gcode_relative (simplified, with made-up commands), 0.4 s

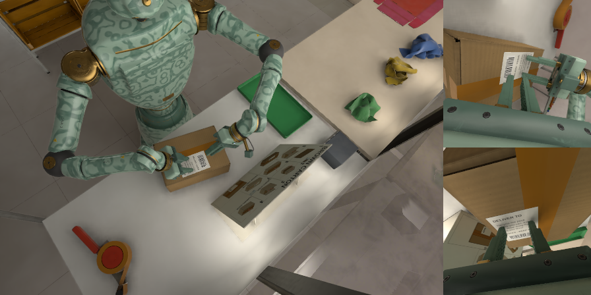R 499 -121 881, 16 55 -82, -96 28 0, 40. L 524 -30 924, -19 -72 -67, -19 -64 74, 14. Base. Camera 793 -232 1765, -28 27 -92, 61 79 5

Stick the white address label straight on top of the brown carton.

T2 G91 G1 X-13.5 Y-44.3 Z4.3 A3.7 B-0.8 C0.1 S14.0
